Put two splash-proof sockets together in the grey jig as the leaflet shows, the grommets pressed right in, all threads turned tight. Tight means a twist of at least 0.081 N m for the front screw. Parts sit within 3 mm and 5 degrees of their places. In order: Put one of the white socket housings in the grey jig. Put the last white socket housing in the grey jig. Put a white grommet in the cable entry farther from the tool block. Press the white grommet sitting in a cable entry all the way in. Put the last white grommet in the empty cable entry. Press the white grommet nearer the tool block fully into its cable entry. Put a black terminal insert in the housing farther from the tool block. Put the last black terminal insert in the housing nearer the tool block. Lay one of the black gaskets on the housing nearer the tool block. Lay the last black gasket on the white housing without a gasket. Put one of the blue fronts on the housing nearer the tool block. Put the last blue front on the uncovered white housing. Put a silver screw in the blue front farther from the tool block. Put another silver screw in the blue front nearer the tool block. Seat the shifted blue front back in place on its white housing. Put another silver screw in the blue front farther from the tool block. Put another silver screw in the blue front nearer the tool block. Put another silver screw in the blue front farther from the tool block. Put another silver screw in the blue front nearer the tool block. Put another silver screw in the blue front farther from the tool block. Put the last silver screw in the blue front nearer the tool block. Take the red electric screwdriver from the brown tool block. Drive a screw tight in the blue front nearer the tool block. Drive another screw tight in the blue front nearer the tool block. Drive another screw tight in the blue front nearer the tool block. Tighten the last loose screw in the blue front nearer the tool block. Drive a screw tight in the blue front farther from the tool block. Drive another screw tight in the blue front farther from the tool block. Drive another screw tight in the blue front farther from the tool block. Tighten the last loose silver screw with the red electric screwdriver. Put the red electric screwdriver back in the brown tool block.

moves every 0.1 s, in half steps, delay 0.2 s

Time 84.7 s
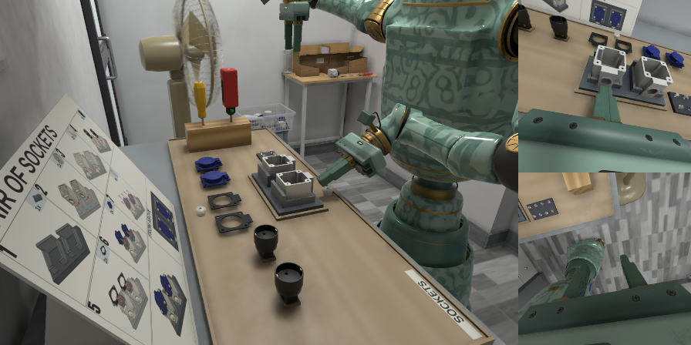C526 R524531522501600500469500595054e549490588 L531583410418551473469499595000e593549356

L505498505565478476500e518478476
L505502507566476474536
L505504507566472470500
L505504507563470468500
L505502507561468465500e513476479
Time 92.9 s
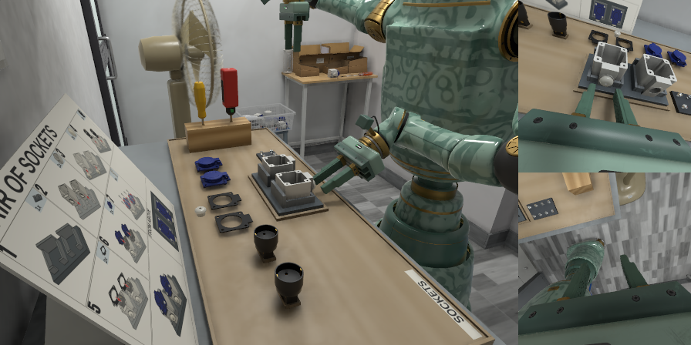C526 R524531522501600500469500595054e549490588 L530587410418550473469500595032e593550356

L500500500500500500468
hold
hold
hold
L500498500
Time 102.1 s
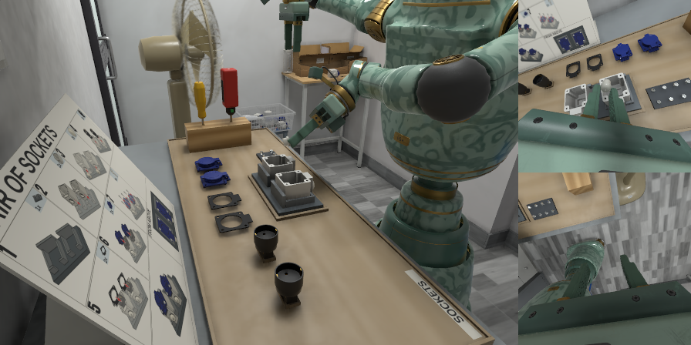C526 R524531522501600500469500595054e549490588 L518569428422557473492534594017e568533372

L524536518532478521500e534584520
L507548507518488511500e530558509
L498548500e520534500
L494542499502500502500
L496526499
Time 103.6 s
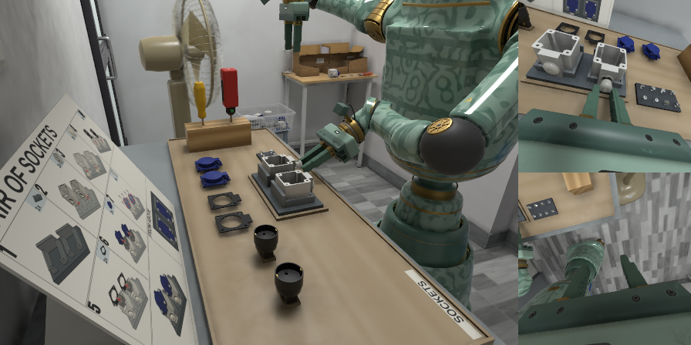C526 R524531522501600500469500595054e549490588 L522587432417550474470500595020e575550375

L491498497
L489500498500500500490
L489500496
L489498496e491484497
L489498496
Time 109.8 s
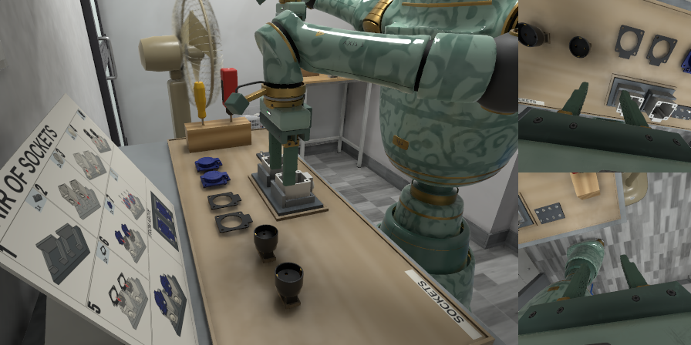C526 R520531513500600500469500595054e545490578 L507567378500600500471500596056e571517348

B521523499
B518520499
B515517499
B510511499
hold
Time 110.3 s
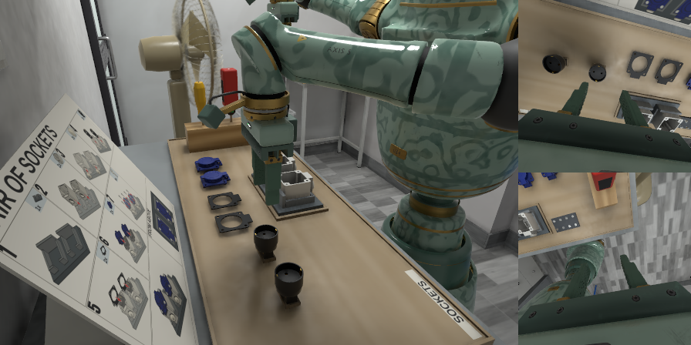C526 R513531499501600500470500595054e539490565 L500567365500600500471500596056e564517334

hold
hold
hold
hold
hold
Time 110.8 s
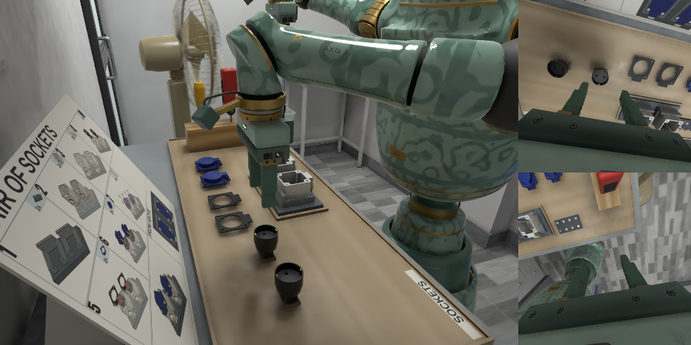C526 R513531498500600500470500595054e539490564 L499567364500600500471500596056e563517333

hold
L504524497
L505548493500498500500
L503552493
L501538496
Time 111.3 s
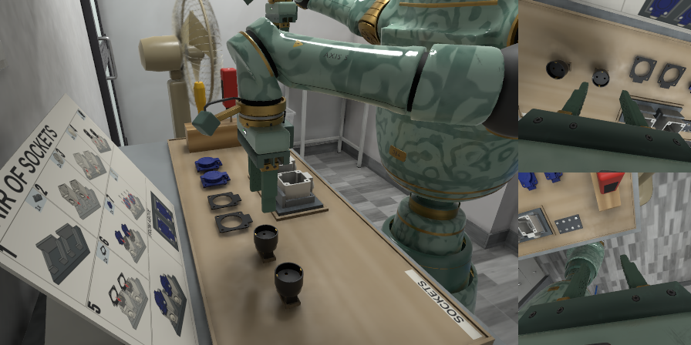C526 R513531498501600500470500595054e539490564 L499572363500600500471500596056e564520333

L502520500
L502506500
hold
hold
L504514499
L508530499500498500500
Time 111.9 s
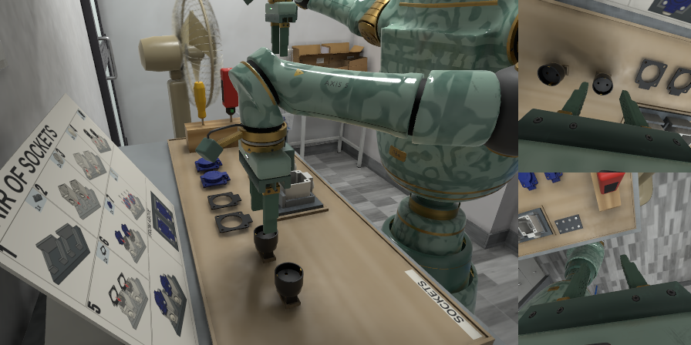C526 R513531498501600500470500595054e539490564 L500577363500600500471500596056e565523333

L506534497
L504526499
L502514500
hold
hold
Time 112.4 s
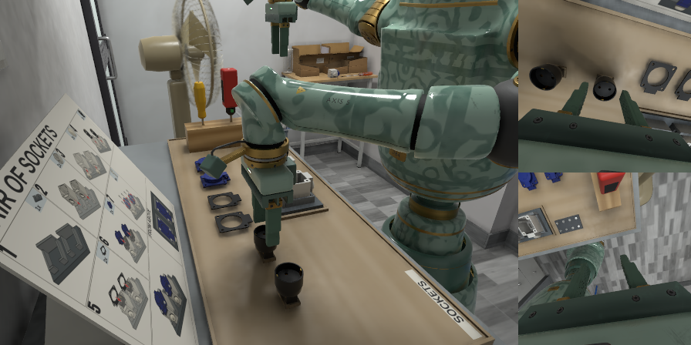C526 R513531498501600500470500595054e539490564 L501584362500600500470500595056e566527333

L500498500500500502475
hold
hold
hold
L500496500
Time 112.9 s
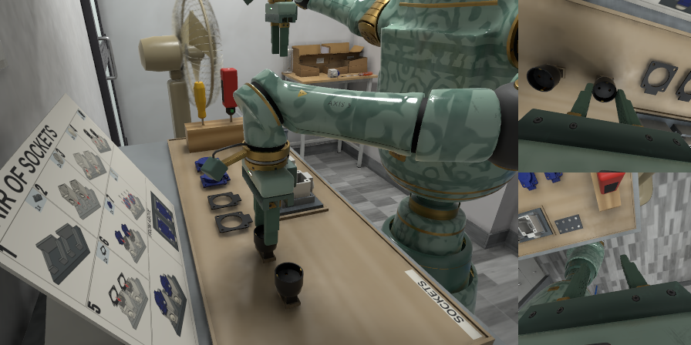C526 R513531498501600500470500595054e539490564 L501584362499600500470500595040e566527332

L500476500
L503454504
L510438523
L518438545
L526452568500500498500
L533470583
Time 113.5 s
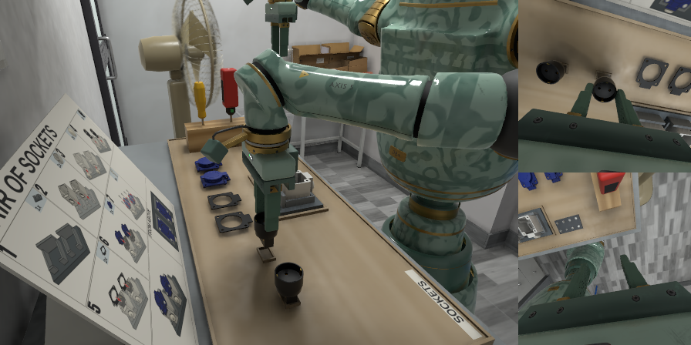C526 R513531498501600500470500595054e539490564 L502574365499600500470500595040e565521332

L535480591
L535484593
L535484593
L534484589e471488534
L530486578
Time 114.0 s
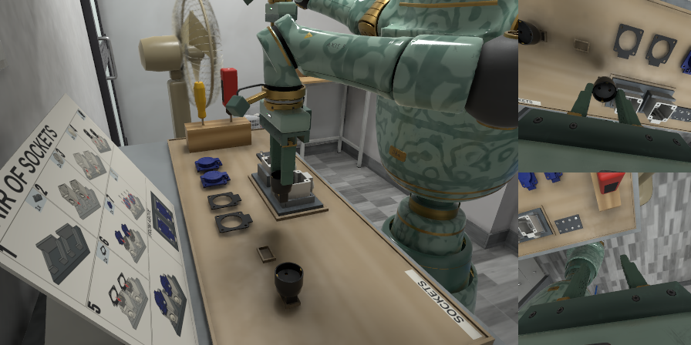C526 R513531498501600500470500595054e539490564 L510567388499600500469500595040e559515337

L525492561
L518500542
L511506527
L506506513
hold
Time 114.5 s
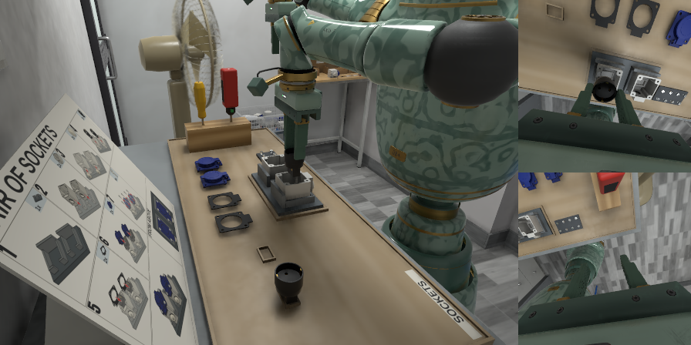C526 R513531498501600500470500595054e539490564 L516566404499600500469500595040e554513344

hold
hold
L493516497499500494500
L489534496498500488500
L489544498497500484500
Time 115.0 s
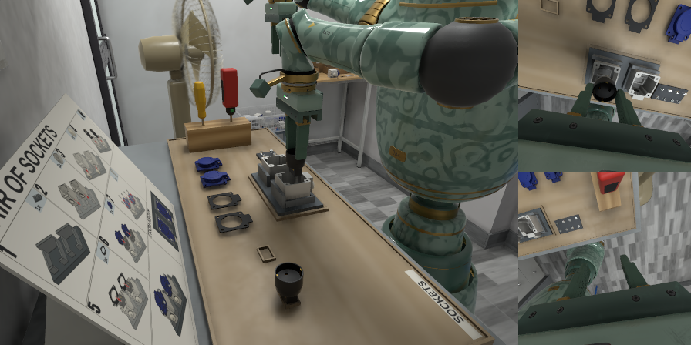C526 R513531498500600500470500595054e539490564 L516568405501600500470500595040e554514345

L494544499497500484500
L496530499500498488500
L498516498
L500506498500500498500
L500502500
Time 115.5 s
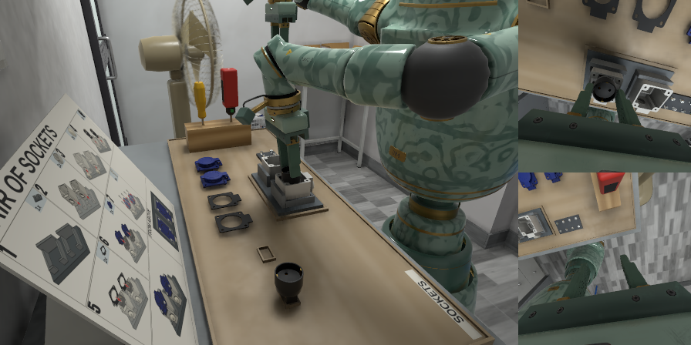C526 R513531498501600500470500595054e539490564 L514577404513599499469505595040e551519349

L498500502500500502500
L496500503501500506500
L500502500500500510500
L504504499501500516500
L506506499501500516500e517518479
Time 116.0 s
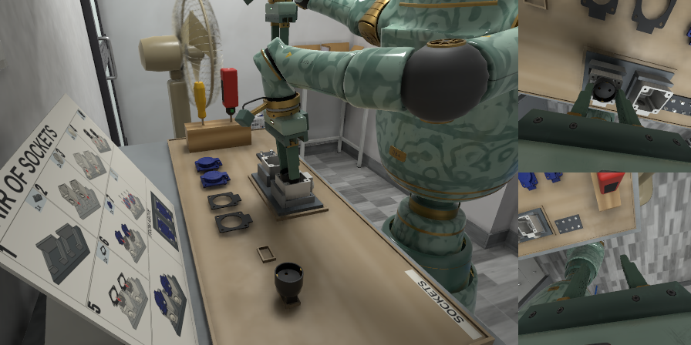C526 R513531498500600500470500595054e539490564 L513577405510600499469504595040e552519349

L508504499502500514500
hold
hold
L500500500
hold
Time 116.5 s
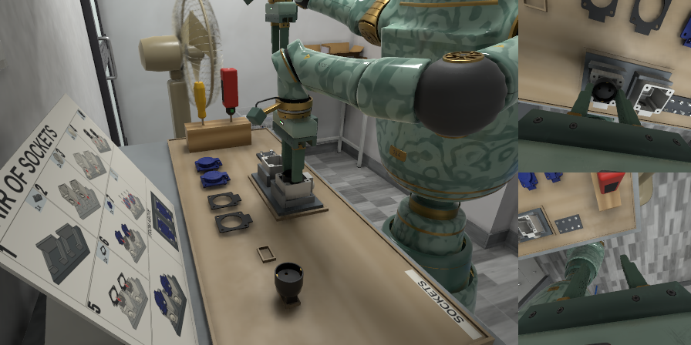C526 R513531498501600500470500595054e539490564 L515579404500600500469500595040e554522345

L502500500
L502504500
L502506500
L502504500
L502502500500500500510
L502500500500500500507
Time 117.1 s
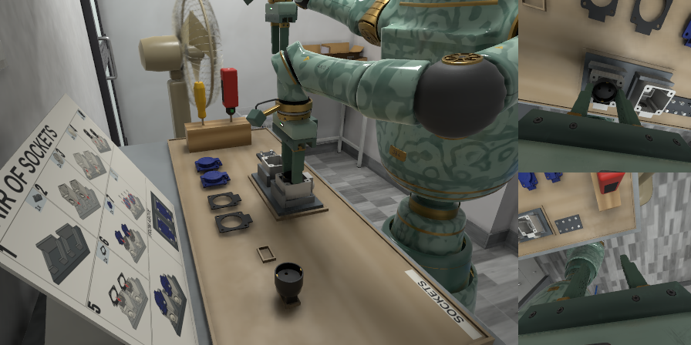C526 R513531498501600500470500595054e539490564 L515580404500600500469500595040e555523345

hold
hold
L500498500
L502484500
L501470494
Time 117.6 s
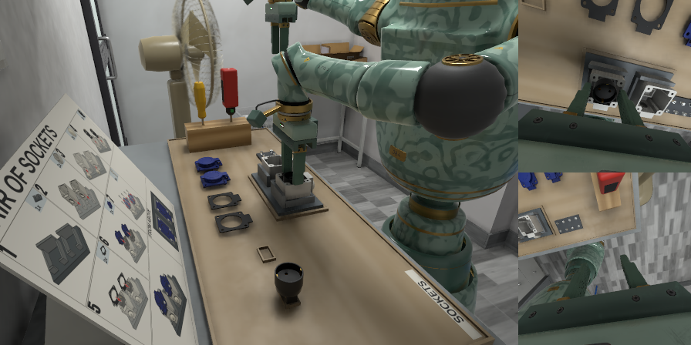C526 R513531498501600500470500595054e539490564 L515580404500600500469500595047e555523345

L498468464
L491474428
L489484404
L489494394500500502509
L489500394
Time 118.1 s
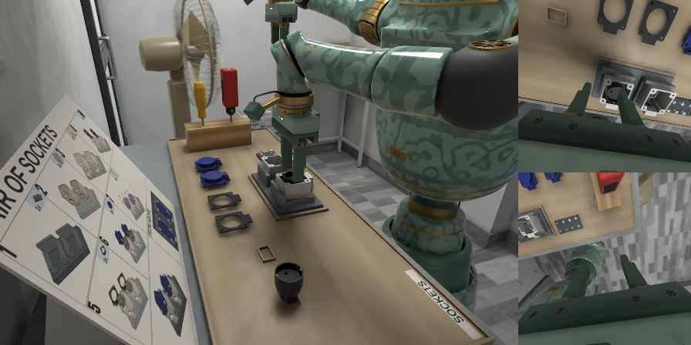C526 R513531498501600500470500595054e539490564 L513573391500600500469500595047e560519337

L490500396e543510458
L489500394e540510464
L489500392
L489498394
L490500396
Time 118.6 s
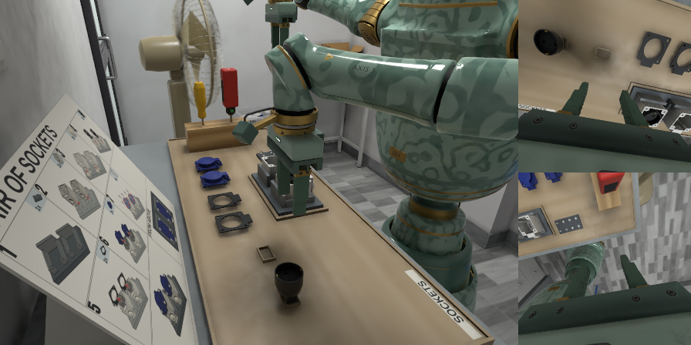C526 R513531498500600500470500595054e539490564 L511573364500600501469499595056e572520326

L491502404
L491506414
L493518440
L498524468
L500518488
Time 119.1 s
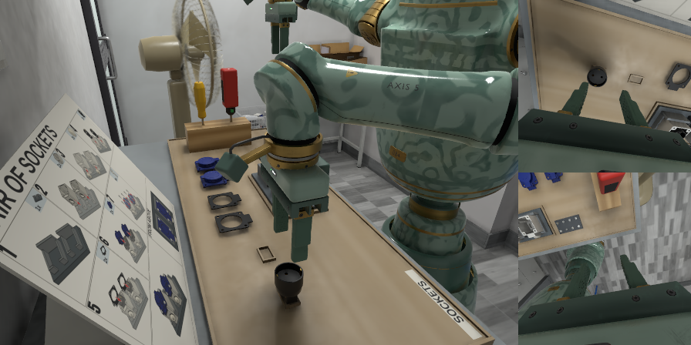C526 R513531498500600500470500595054e539490564 L508575340500600501469500595056e577522322

hold
hold
hold
hold
L500512502
L500526502
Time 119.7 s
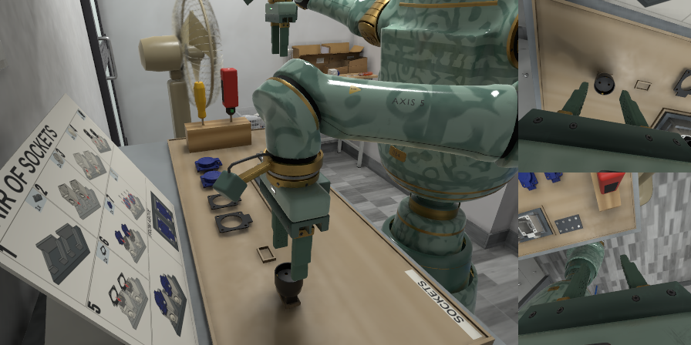C526 R513531498501600500470500595054e539490564 L508577339500600500469500595056e578523322

L502532500
L502526500
L502514500
hold
hold
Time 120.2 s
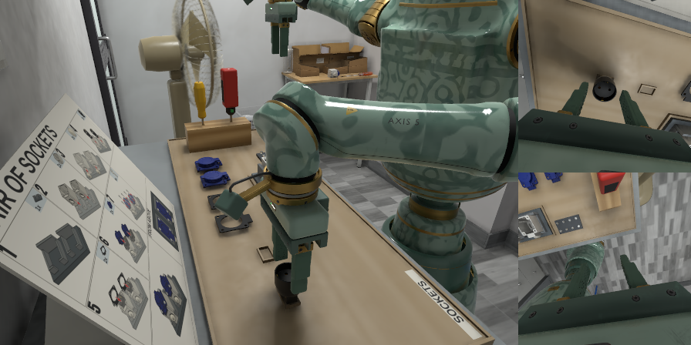C526 R513531498501600500470500595054e539490564 L508584339500600500469500595056e578526322

L502500500500500500475
hold
hold
hold
L500494502
L500476500
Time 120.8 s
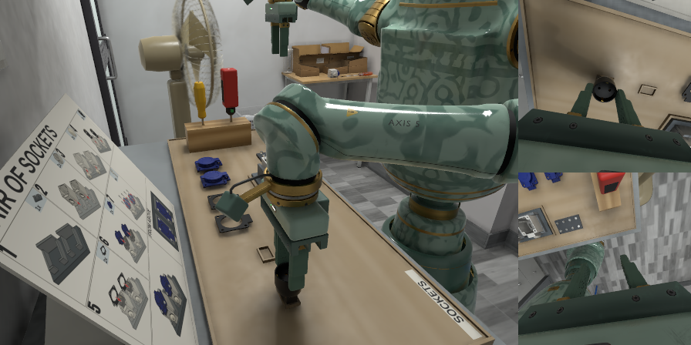C526 R513531498501600500470500595054e539490564 L508584339500600500469500595040e578526322

L501452504
L502430520
L502422544500502500500
L501442575
L500470600
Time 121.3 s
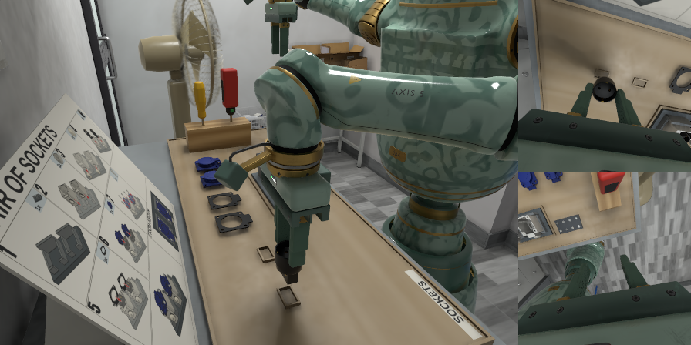C526 R513531498501600500470500595054e539490564 L509571343500600500470500595040e577519322

L500488612
L500492614
L502494613
L502494613e451496545
L502494613e450496552
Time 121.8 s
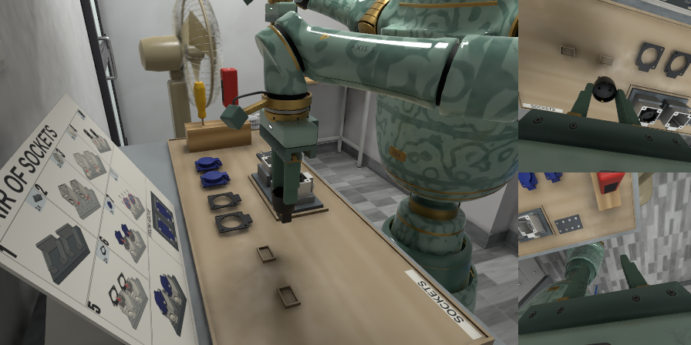C526 R513531498501600500470500595054e539490564 L508567371500600500470500595040e566515330

L502494613e449494558
L502494613e450490564
L502494615e452490570
L502494613e454490573
L501496609500500500500e457492579
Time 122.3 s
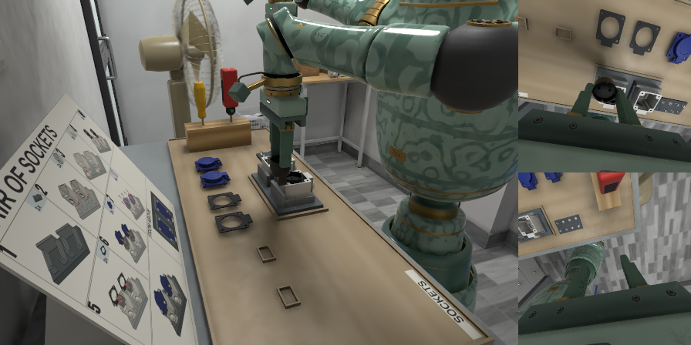C526 R513531498501600500470500595054e539490564 L508565401500600500470500595040e553513346

L502496599e466494573
L503498583502500500500
L502504557
L500510535
L501508516
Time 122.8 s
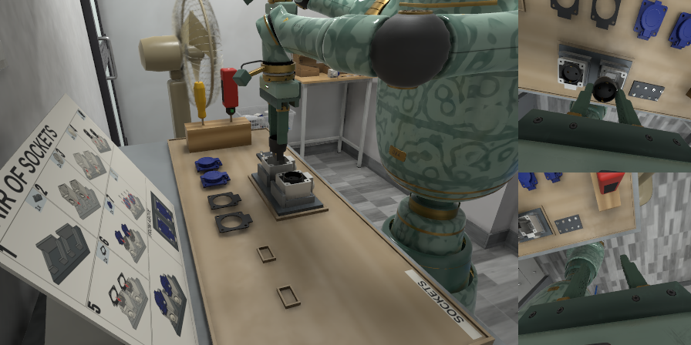C526 R513531499500600500470500595054e539490564 L508565425500600500470500595040e545512363

hold
hold
hold
L498516498499500494500
L496536499498498488500
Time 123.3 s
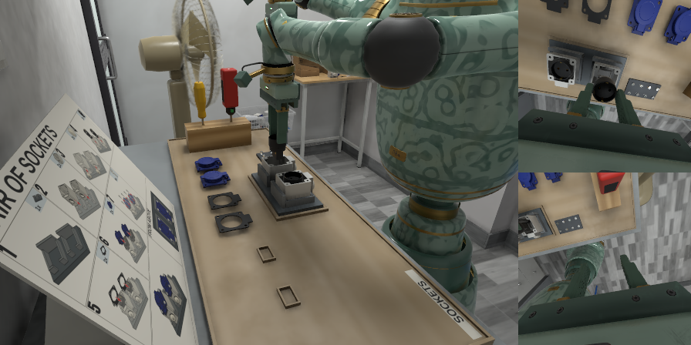C526 R513531498501600500470500595054e539490564 L508567427500600500470500595040e544513365

L496544501497498484500
L494540501498500486500
L496530499500500490500
L498516498501500494500
L500506500
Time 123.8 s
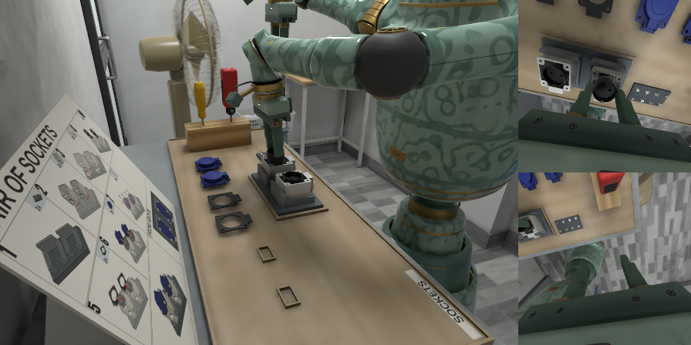C526 R513531499501600500470500595054e539490564 L506576427512599499469505595040e543518370

hold
L498500502500500502500
L496500503499500504500
L500502500500500510500
L504504499501500516500
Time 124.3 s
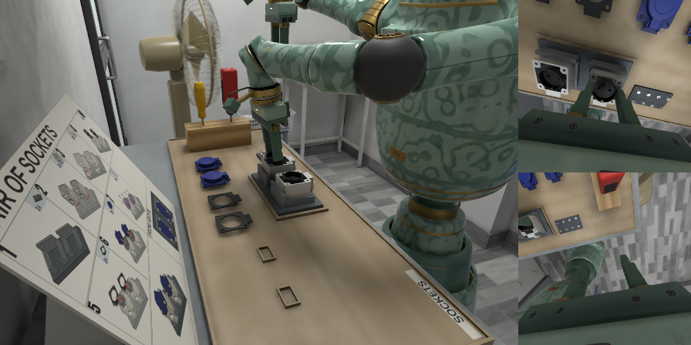C526 R513531498500600500470500595054e539490564 L506577427512599499470505595040e543519371

L506504497503500518500
L508504497502500514500
hold
L502502500500500502500
hold
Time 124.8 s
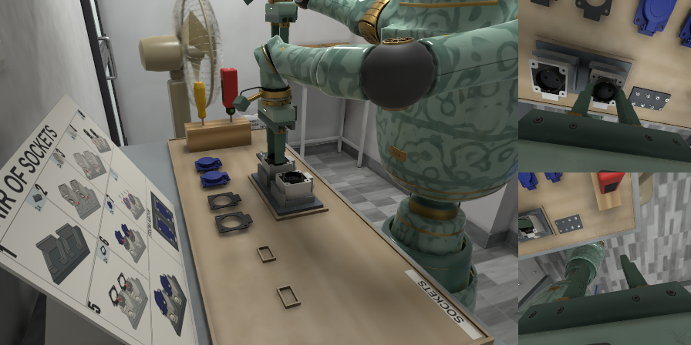C526 R513531498501600500470500595054e539490564 L507579426500600500469500595040e545520366

hold
L502502502
L504506501
hold
L502502500500500500510
L500500500500500500507
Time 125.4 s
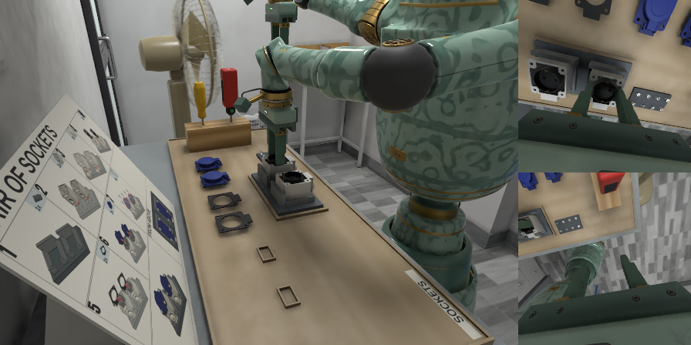C526 R513531498501600500470500595054e539490564 L507580427500600500469500595040e545521366

hold
hold
L502498500
L502488500
L495480495500500500525
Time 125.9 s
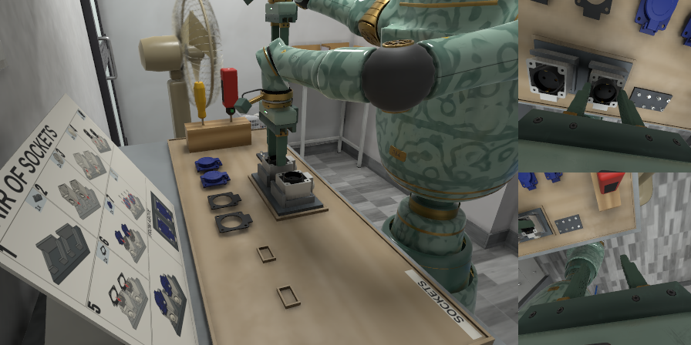C526 R513531498501600500470500595054e539490564 L507580427500600500469500595047e545521366

L467482475e502500498
L437492454
L418500441
L414502438
L414504440500500502500
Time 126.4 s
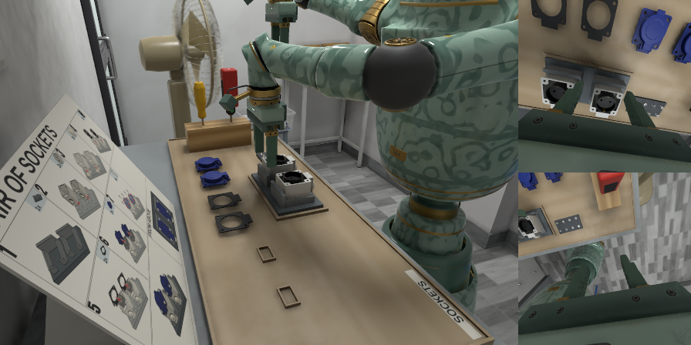C526 R513531498501600500470500595054e539490564 L496577418501600500469500595072e545521366

L419508443
L437520454
L456532467
L476542482
L491540494
